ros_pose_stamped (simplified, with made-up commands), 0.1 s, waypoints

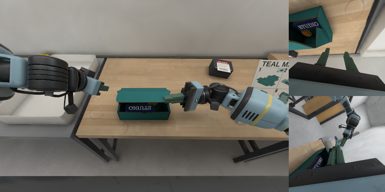R 448 -85 986, -17 98 4, 21 -1 98, 2. L 511 180 994, 62 -15 -77, 38 92 12, 46. Base. Head 0 50. Camera 186 0 1318, 64 0 -77, 0 -100 0
right_pose: {position: {x: 0.4478, y: -0.0852, z: 0.9858}, orientation: {x: -0.013, y: -0.691, z: -0.709, w: 0.138}}
right_gripper: {position: 0.0023}
left_pose: {position: {x: 0.5115, y: 0.1803, z: 0.9940}, orientation: {x: 0.202, y: 0.920, z: -0.010, w: 0.337}}
left_gripper: {position: 0.0463}
base: {forward: 0.0000, left: 0.0000, turn_left: 0.000}
head: {pan: -0.001, tilt: 0.873}

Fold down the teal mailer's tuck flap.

right_pose: {position: {x: 0.4478, y: -0.0852, z: 0.9758}, orientation: {x: 0.055, y: -0.705, z: -0.704, w: 0.065}}
right_gripper: {position: 0.0031}
left_pose: {position: {x: 0.5014, y: 0.1603, z: 1.0040}, orientation: {x: 0.313, y: 0.908, z: -0.007, w: 0.279}}
left_gripper: {position: 0.0533}
base: {forward: 0.0002, left: -0.0001, turn_left: 0.000}
head: {pan: -0.001, tilt: 0.865}
